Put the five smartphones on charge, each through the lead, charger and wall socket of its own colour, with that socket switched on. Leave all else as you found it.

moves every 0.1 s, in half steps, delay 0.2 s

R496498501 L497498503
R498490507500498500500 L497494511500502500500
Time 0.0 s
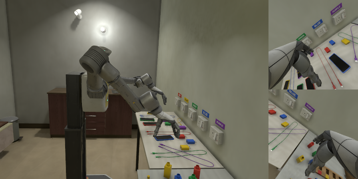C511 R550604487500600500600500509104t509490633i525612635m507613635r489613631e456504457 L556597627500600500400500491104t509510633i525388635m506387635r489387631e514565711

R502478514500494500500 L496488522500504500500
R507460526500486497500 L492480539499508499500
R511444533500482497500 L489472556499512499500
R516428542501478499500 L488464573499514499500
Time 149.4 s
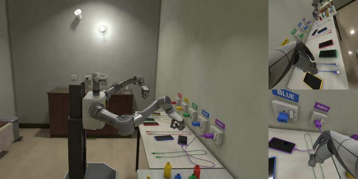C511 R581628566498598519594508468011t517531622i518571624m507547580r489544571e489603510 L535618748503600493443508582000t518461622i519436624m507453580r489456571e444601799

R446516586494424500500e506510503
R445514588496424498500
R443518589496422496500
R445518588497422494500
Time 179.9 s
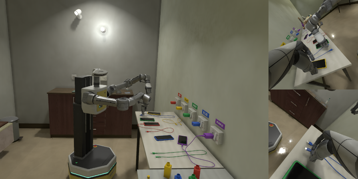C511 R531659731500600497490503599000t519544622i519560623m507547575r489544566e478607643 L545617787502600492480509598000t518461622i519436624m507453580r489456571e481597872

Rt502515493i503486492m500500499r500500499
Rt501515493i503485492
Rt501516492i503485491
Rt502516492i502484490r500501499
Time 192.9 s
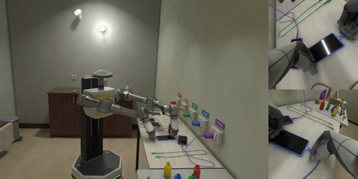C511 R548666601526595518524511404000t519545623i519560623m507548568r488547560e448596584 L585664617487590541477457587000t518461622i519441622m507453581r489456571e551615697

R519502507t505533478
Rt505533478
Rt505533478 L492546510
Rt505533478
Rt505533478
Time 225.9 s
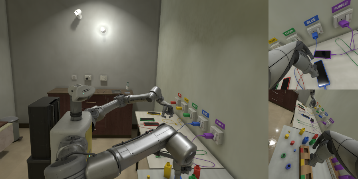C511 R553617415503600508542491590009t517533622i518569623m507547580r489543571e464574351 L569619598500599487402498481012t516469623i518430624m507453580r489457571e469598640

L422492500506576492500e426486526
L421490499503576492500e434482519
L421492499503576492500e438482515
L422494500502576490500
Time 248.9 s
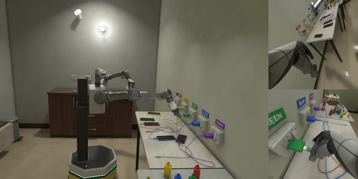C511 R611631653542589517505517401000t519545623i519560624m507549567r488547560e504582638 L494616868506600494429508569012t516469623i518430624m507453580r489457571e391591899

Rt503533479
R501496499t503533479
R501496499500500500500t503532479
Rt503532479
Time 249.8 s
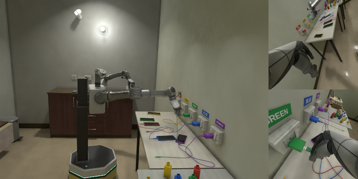C511 R611630652530594518508516402000t519545623i519560624m507549567r488547560e507582643 L494617868506600494428508569012t516469623i518430624m507453580r489457571e391591899

R489506499501512477500t503532479
R486508502504514472500t503532479
R487510504506514471500t503532479
R491508502504510478500t503532479
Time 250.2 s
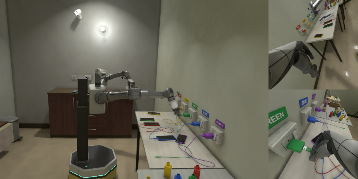C511 R610631652544588516503516401000t519545623i519560624m507549567r488547560e503582637 L494617868506600494428508569012t516469623i518430624m507453580r489457571e391591899

R496504501t503532479
Rt503532479
Rt503532479
Rt503532479
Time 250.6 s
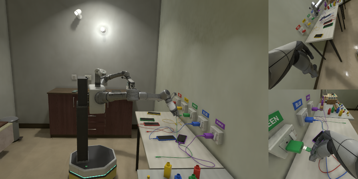C511 R609632652554583515500518402000t519545623i519560624m507549567r488547560e500583633 L494617868506600494428508569012t516469623i518430624m507453580r489457571e391591899

Rt503532479
Rt503532479
Rt503532479
Rt503532479
Rt503532479
Rt503532479
Rt503532479
R499498499t503532479
R501498499t503532479
R503498500501500501500t503532479e508496512
R504498502t503532479
R504496502t503532479
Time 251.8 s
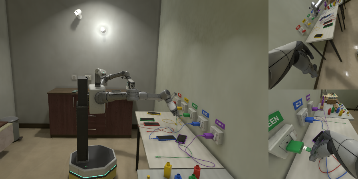C511 R610632652553583516500518402000t519545623i519560624m507549567r488547560e501583634 L494617868506600494428508569012t516469623i518430624m507453580r489457571e391591899

R503498500t503532480
Rt503532480
R500500500t503532479
Rt503532479
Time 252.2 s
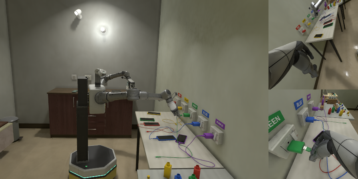C511 R611632652553583516500518402000t519545623i519560624m507549567r488547560e501583635 L494617868506600494428508569012t516469623i518430624m507453580r489457571e391591899

R499500501t503532479
R499500501500500503500t503532480
R500494497498494515500t503532479
R503486494496486525500t503532479
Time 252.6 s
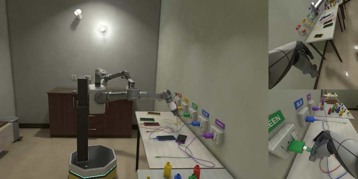C511 R611632653552584516500518402000t519545623i519560624m507549567r488547560e502583636 L494617868506600494428508569012t516469623i518430624m507453580r489457571e391591899

R505484493496484531500t503532479
R506484495497484530500t503532479
R503490497498490518500t503532479
Rt503532480
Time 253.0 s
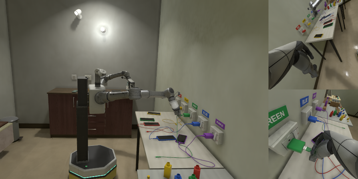C511 R611630652532593518507517402000t519545623i519560624m507549567r488547560e506582642 L494617868506600494428508569012t516469623i518430624m507453580r489457571e391591899

Rt503532480
Rt503532479
Rt503532479
R497498500t503532479
R493498498500500494500t503532479
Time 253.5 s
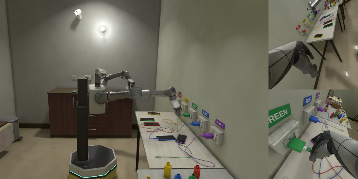C511 R611630651529594518508516402000t519545623i519560624m507549567r488547560e507582643 L494617868506600494429508569012t516469623i518430624m507453580r489457571e391591899

R489502499501506483500t503532479
R486506502501512475500t503532479
R487510504504514472500t503532479
R490510504506512473500t503532479e483504475
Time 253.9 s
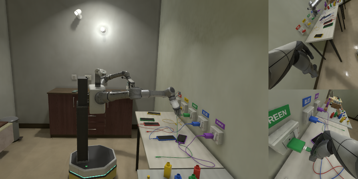C511 R610630652537591517506516401000t519545623i519560624m507549567r488547560e503582638 L494617868506600494428508569012t516469623i518430624m507453580r489457571e391591899

R494506503504508483500t503532479
Rt503532479
Rt503532479i508468472
Rt503532479
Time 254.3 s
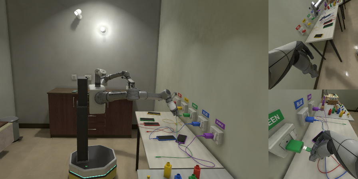C511 R609632652552584516501518402000t519545623i519560624m507549567r488547560e500582634 L494617868506600494428508569012t516469623i518430624m507453580r489457571e391591899

Rt503532479
R500498500501500499500t503532480
R503498500501502499500t503532480
R503498500501502499500t503532480
Rt503532479
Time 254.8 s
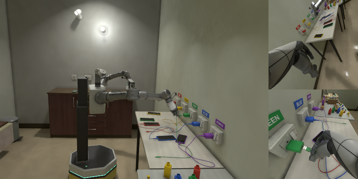C511 R610632652552584516501518402000t519545623i519560623m507549567r488547560e501582634 L494617868506600494429508569012t516469623i518430624m507453580r489457571e391591899

R501498501t502532479
R503498500t502532480
Rt502532480
R500498500t502532480
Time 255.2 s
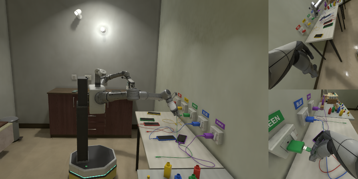C511 R610632653552584516501519402000t519545623i519560623m507549567r488547560e501583635 L494617868506600494428508569012t516469623i518430624m507453580r489457571e391591899

R500498500t502532479
R499500501t502532479
R499500501t502532480
R499500501500500503500t502532480
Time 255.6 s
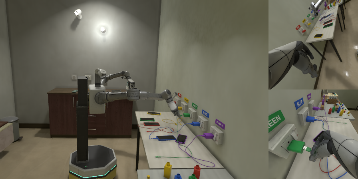C511 R611632653552584516501519402000t519545623i519560623m507549567r488547560e502583635 L494617868506600494428508569012t516469623i518430624m507453580r489457571e391591899

R500494497498494515500t502532480
R503486494496488525500t502532479
R505484493496484531500t502532480
R503486494497484530500t502532480
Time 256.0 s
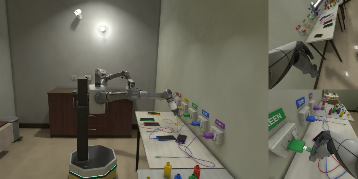C511 R611631652543589517503517402000t519545623i519560623m507549567r488547560e504582639 L494617868506600494428508569012t516469623i518430624m507453580r489457571e391591899

R500490497498490518500t502532480
Rt502532480
Rt502532480
Rt502532480
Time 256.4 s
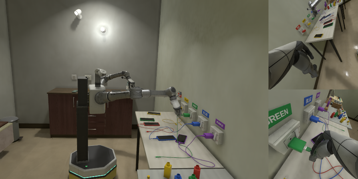C511 R611630652528594518508517402000t519545623i519560623m507549567r488547560e507582644 L494617868506600494428508569012t516469623i518430624m507453580r489457571e391591899

R499498499500500500500t502532480
R501498499t502532480
R504498499500498500500t502532480
R508498500t502532480
R513500502t502532480
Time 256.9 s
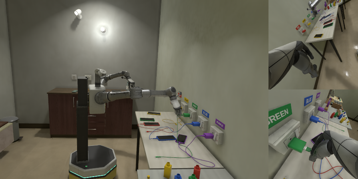C511 R611630652528594518508517402000t519545623i519560623m507549567r488547560e508582645 L494617868506600494428508569012t516469623i518430624m507453580r489457571e391591899

R513500502t502532480
R513500502t502532480
R514500501t502532480
R513500502t502532480
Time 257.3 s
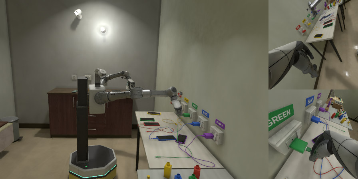C511 R613630652528594518509516402000t519545623i519560623m507549567r488547560e509583647 L494616868506600494429508569012t516469623i518430624m507453580r489457571e391591899

Rt505534478i508470476
R511500501t505534478
Rt505533478
Rt505534478
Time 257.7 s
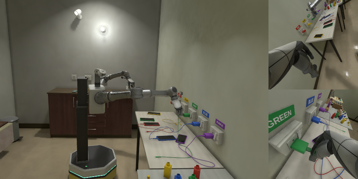C511 R614630652528594518509516402000t519545623i519560623m507549567r488547560e510583648 L494616868506600494429508569012t516469623i518430624m507453580r489457571e392592899

R508500500t503525486i505477485 L504500496501498499500t500497500i500502500
R503498500t501508497i502492497 L513506485506486497500t500496499i500504499
R499498499t500499500i500501500 L525512474512472495500t501486495i502513494m500500498r500500498
R496498498 L542520457520454493500t500499500i500501500m500500501r500500501
R493496498t500499500i499501500 L554526443526442490500t500492498i501507498m500500499r500500499
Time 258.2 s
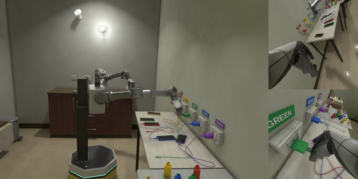C511 R614630652528594518509516402000t519545623i520560624m507549567r488547560e509583647 L496618867507600498424507564007t517466622i518432623m507453580r489457571e392591899

R489486497t500499500i500501500e496488498 L561528434530434489500t499505502i499496503m500500502r500500501
R481474493t499496500i499504500 L564528431533432489500m500500501
R469460493499496501500t499491500i499507500m500499504r500498503 L569526430534430493500
R462456497500486503500t498489499i499509500m500499506r500499505 L569526433534432499500
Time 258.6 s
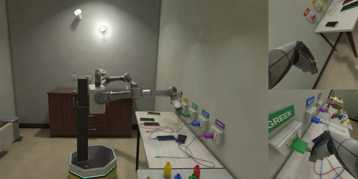C511 R613628651528594518509516402000t518543623i519561624m507549567r488547560e507580645 L508624857508598520404502528001t518462621i519436623m507453580r489457571e411598899

R456468510498464504500t499491499i499507500m500500506r501499506 L561522442530442503500i500499500e675514428
R449484524494444505500i499503500m500500507r501499506 L545516454524456503500e625484433
R442490534491428505500m500500506r500499505 L521506476514476501500
R439490539490422504500i500499500m500499505r500498504
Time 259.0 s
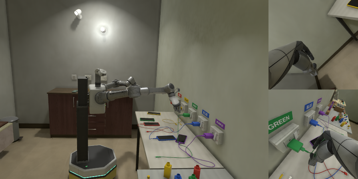C511 R605621653523595521526515405012t517532622i518571624m507548574r489545566e499576635 L521629845493591541401500484005t517465622i518433624m507453580r489457571e446601886

R437488544490420504500m500500502r500499502
R437492544490418504500m500500501e450494456 L497500503500500500500
R438494542490418501500m500500501e451494461
R438494542490418498500e452496465
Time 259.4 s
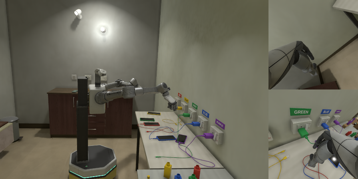C511 R591620660508597522573509432012t516531622i518571624m507547579r489543571e487575623 L522629843490589544403501477006t517465622i519433624m507453580r489457571e449600884

R437492544492418497500
R437492544493420495500
R437492544492420494500
R436494542493418493500
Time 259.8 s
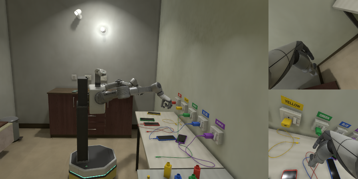C511 R578619669499599516599504484012t516531622i518571624m507547580r489543571e477575616 L523630843490589544403501477006t517465622i519433624m507453580r489457571e449600884

R436494542496418493500
R436492542496418493500
R436492542498420491500
R436492542499420490500
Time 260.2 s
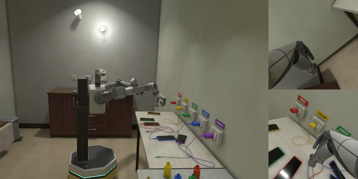C511 R565618677497600509591499541012t516531622i518571624m507547580r489543571e470575612 L523630843490589544403501477006t517465622i519433624m507453580r489457571e449601884

R436492542502420490500
R437494541502422490500
R446494535503432492500
R459494526504448496500e515492511
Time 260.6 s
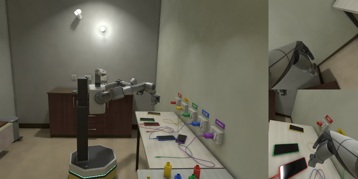C511 R552617686501600507553494585012t516531622i518571624m507547580r489543571e468575611 L523630843490589544403501477006t517465622i519433624m507453580r489457571e449601884

R478496514503470500500
R493496507
hold
hold
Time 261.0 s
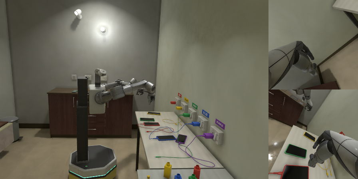C511 R545617690502600509524491597012t516531622i518571624m507547580r489543571e469574612 L523630843490589544403501477006t517465622i519433624m507453580r489457571e449601884

hold
hold
R497498503
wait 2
R499498501
B501497499
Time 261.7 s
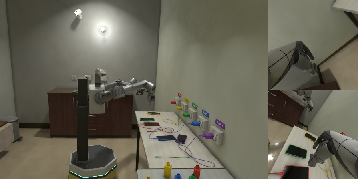C511 R545617690502600509524491597012t516531622i518571624m507547580r489543571e469574612 L523630843490589544403501477006t517465622i519433624m507453580r489457571e449601884

B504489496
B507477491
B510465487
B513455483
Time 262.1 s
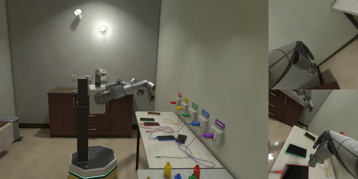C511 R547616686502600508525492596012t516531622i518571624m507547580r489543571e470574607 L526630839491589544402501478006t517465622i519433624m507453580r489457571e453601879

B515447481
B517441478
R497498500 B518438477
B518437476
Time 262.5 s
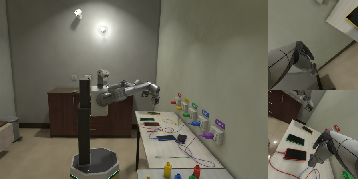C511 R555617657502600508531491595012t516531622i518571624m507547580r489543571e474574583 L543630811493589545401501483006t517465622i519433624m507453580r489457571e472601856

B518437476
B517440478
B516446480
B513454482
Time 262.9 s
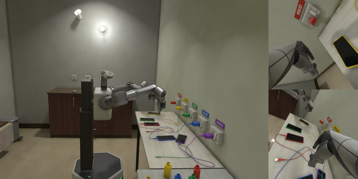C511 R564617621503600509537491592012t516531622i518571624m507547580r489543571e478574554 L562630776496589545400501490006t517465622i519433624m507453580r489457571e495601827

R495494507499500499500 B511463485
B508474490
R497496506 L497498506 B505485495
hold
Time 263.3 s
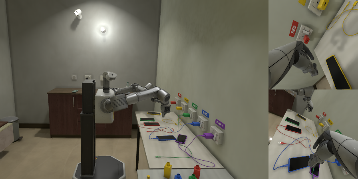C511 R567617599504600508541491591012t516531622i518571624m507547580r489543571e478574536 L573629753498589546400501495006t517465622i519433624m507453580r489457571e507600808

hold
hold
hold
hold
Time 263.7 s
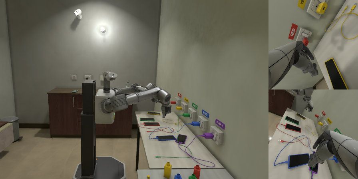C511 R567616599504600508541491591012t516531622i518571624m507547580r489543571e479574535 L573630753498589545400501495006t517465622i519433624m507453580r489457571e508600806

R495500486500502500500t500503500i500497500 L511506482e513490485
R491500475t501504500i501495500 L520514463e527480470
R493500480500502500500t501504500i501495500 L532524434e545472446
Rt501504500i501495500 L539534408e560484424
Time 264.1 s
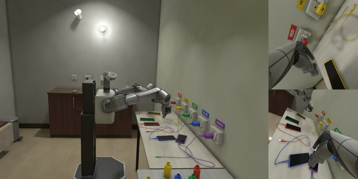C511 R567617595504600508542491590009t517533622i518569624m507547580r489543571e477574534 L576631749498589545400501495006t517465622i519433624m507453580r489457571e511598803

Rt500504500i500495500 L542542395e566486408
Rt501504500i500495500 L544544390499502499500e563500403
Ri500496498 L541542390e559518398
Rt501512496i502487494m500500498r500500498 L541542390e554528392
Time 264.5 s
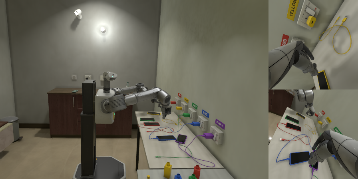C511 R567617594504600508543491590001t518538622i519563624m507547580r489543571e476574534 L585640728498589546400500495006t517465622i519433624m507453580r489457571e524595785

Rt500502500i500499500m500500501r500500501 L545542392e547528388
Rt500506498i501495498m500500499r500500499 L552542394499502499500e538528390
Rt499497501i499504502m500500501r500500501 L564538401
L577534412
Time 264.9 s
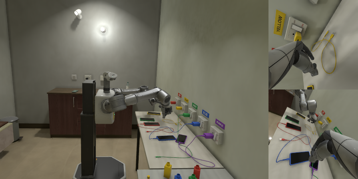C511 R567617594504600508542491590000t519543621i520557622m507547580r489543571e476574534 L596649704498589546400500495006t517465622i519433624m507453580r489457571e534600762

L588526434
Rt500499501 L593518459
R497496503 L579510480
L554504491499504496500
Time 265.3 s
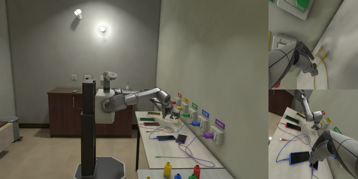C511 R567617594504600508542491590000t518540622i519560624m507547580r489543571e476574534 L614655690497589546400499495006t517465622i519433624m507453580r489457571e537605739

L527500497
hold
hold
L498498504499500499500
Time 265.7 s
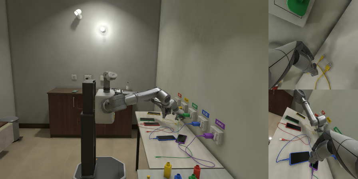C511 R567617594504600508542491590000t518540622i519560624m507547580r489543571e476574534 L622656688499589546400500497006t517465622i519433624m507453580r489457571e537606732

L500500503
L499508501
L497518503
L501528504
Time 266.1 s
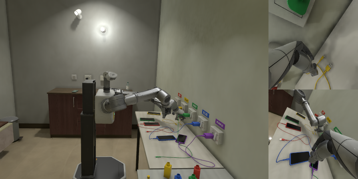C511 R567617594504600508543491590000t518540622i519560624m507547580r489543571e476574534 L622657688499589546400501497006t517465622i519433624m507453580r489457571e537607732

L507534505
L510532505
L511524503499502499500
L510514505
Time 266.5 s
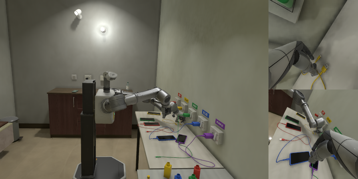C511 R567617594504600508543491590000t518540622i519560624m507547580r489543571e476574534 L624664689499589546400501497006t517465622i519433624m507453580r489457571e537611731

L506510503
L501512501500500500500
L500512500
L497512500
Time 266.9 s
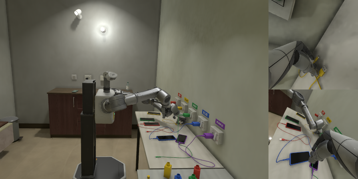C511 R567617594504600508542491590000t518540622i519560624m507547580r489543571e476574534 L626666689500589545400501497005t517465622i519434623m507453580r489457571e537613729

hold
hold
Lt500498501i500502501
L497512500t500497501i500503501
Lt500496501
